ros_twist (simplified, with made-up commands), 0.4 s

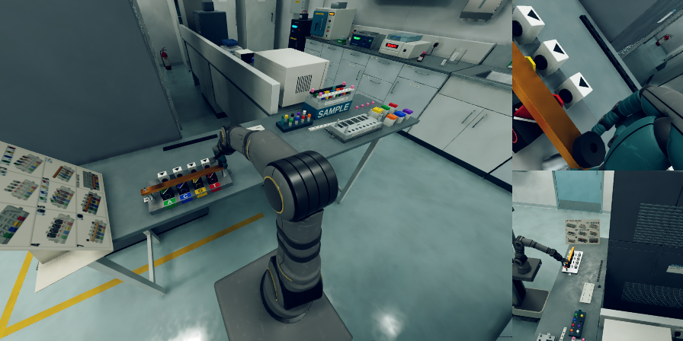R 528 18 102, 0 -2 -100, 99 17 0, 24, tips 13 14 104, 13 64 105, 5 37 62. Base. Camera 11 123 584, 62 -31 -72, -45 -89 0

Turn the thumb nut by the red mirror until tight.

twist: {linear: {x: 0.002, y: 0.002, z: 0.001}, angular: {x: -0.03, y: -0.01, z: 1.96}}
gripper: {position: 0.023}
thumb: {thumb_x: 0.000, thumb_y: 0.007, thumb_z: 0.000}
index: {index_x: 0.000, index_y: -0.006, index_z: 0.000}
middle: {middle_x: 0.000, middle_y: 0.000, middle_z: 0.000}
cmd_vel: {linear: {x: 0.000, y: 0.000}, angular: {z: 0.000}}
